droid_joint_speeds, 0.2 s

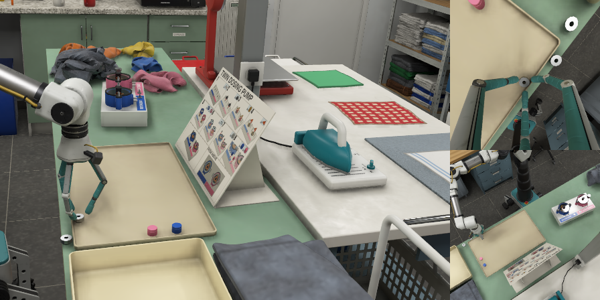R joints 63 103 -89 81 -80 66 -20, 284 -696 35, -1 0 -100, -100 8 1, 34, tips 0 -23 200, 20 11 200, -20 12 200. Torso joints 415. Base. Camera 61 -1924 752, 41 82 -40, 91 -42 7

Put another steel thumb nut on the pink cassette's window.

[0.00, 0.01, 0.00, 0.02, -0.01, 0.00, 0.02, 0.81, 0.000, 0.000, 0.000, 0.000, 0.000, 0.000, 0.000, 0.000, 0.000, 0.000, 0.000, 0.000, 0.00]
